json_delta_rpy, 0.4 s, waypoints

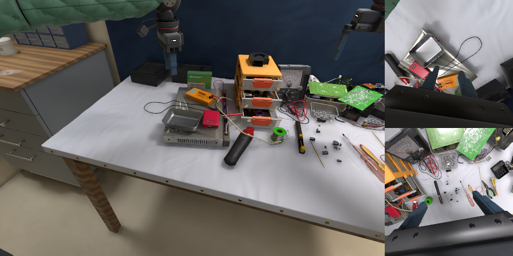R 839 -287 1026, 0 0 -100, 0 -100 0, 110. L 750 283 962, 0 0 -100, 78 62 0, 46. Camera 144 25 1233, 74 22 -64, 28 -96 0

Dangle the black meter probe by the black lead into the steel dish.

{"right": {"position": {"x": -0.2, "y": -0.2, "z": 0.0}, "rotation": {"roll": 0.0, "pitch": -0.1, "yaw": 0.0}}, "left": {"position": {"x": 19.1, "y": -21.4, "z": -34.5}, "rotation": {"roll": 0.2, "pitch": 0.1, "yaw": -18.1}, "grip": 0.26}}
